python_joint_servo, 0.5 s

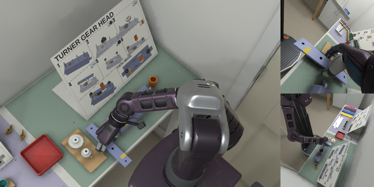R joints 22 39 -60 83 81 -47 -72, 350 -107 25, 0 0 -100, -1 100 0, 45, tips 12 10 104, 20 68 105, 5 68 105, -8 34 51, -18 34 46. Torso joints 851. Base. Camera 2 235 1323, 28 -39 -88, -72 -69 8
arm.servo_j([0.376, 0.684, -1.055, 1.455, 1.411, -0.819, -1.262])
arm.gripper.move(0.045)
arm.move_thumb(0.012, 0.010, 0.104)
arm.move_index(0.020, 0.068, 0.105)
arm.move_middle(0.005, 0.068, 0.105)
arm.move_ring(-0.008, 0.034, 0.051)
arm.move_little(-0.018, 0.034, 0.046)
torso.move(0.851)
base.move(0.000, 0.000, 0.000)

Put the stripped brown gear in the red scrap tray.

arm.servo_j([0.336, 0.826, -0.994, 1.735, 1.245, -0.774, -0.848])
arm.gripper.move(0.034)
arm.move_thumb(0.012, 0.016, 0.104)
arm.move_index(0.020, 0.063, 0.105)
arm.move_middle(0.005, 0.063, 0.105)
arm.move_ring(-0.008, 0.034, 0.056)
arm.move_little(-0.017, 0.033, 0.050)
